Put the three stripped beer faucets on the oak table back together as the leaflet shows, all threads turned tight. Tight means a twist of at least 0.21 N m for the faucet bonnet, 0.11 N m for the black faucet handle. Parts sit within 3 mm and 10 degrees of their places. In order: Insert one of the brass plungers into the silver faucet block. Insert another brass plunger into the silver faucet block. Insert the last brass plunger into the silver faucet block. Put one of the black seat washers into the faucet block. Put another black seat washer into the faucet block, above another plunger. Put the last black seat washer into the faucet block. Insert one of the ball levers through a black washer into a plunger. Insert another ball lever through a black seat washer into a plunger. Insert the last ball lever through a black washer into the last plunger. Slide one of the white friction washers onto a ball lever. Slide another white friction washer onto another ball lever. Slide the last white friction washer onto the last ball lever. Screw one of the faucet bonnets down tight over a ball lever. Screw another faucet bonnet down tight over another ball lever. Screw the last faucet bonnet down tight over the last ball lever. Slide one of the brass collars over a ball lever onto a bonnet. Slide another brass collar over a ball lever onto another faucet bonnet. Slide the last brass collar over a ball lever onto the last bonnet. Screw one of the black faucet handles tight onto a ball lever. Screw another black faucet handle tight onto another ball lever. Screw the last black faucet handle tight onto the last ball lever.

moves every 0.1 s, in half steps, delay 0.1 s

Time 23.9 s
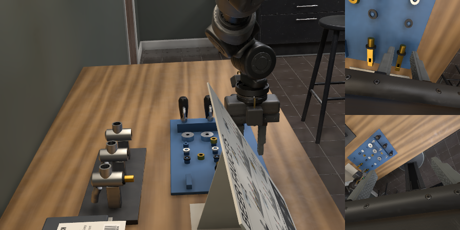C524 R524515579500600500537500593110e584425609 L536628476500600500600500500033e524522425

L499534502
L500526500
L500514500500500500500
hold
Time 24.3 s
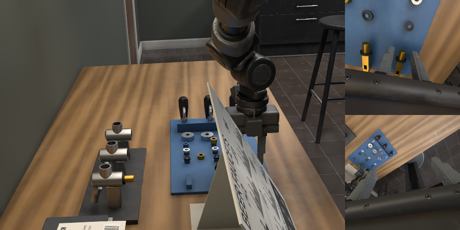C524 R524515580500600500537500593110e584425609 L536634476500600500600500500033e523525427

hold
L502500501500500500467
hold
hold
hold
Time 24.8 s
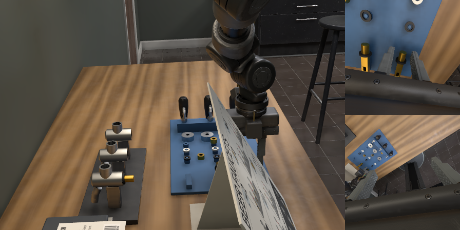C524 R524515579500600500537500593110e584425609 L536635476500600500600500500022e523526427

hold
hold
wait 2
L500486500
L500470500500502500500
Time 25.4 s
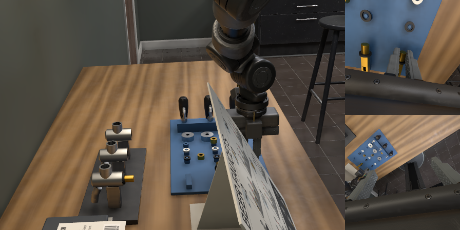C524 R524515579500600500537500593110e584425609 L536635476500600500600500500013e523526427

L498444499500508500500
L496424501500516500500
L492414500498526499500
L485416500498534499500
